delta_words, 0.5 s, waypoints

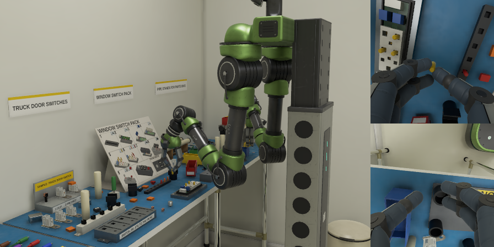R 349 450 2159, 0 100 -1, -28 -1 -96, 24, tips 0 -21 146, 12 20 147, -12 20 147. L -60 459 1693, 6 99 -9, -94 8 33, 0, tips 0 8 145, 12 -9 147, -12 -4 145. Base. Camera 545, 0 16 99, 100 1 0

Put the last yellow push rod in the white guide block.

R right 0 open 1t500500500i500500500m500500500 L right 73 down 21 near 57 cw 17t500497499i500505498m500499500 B500499500
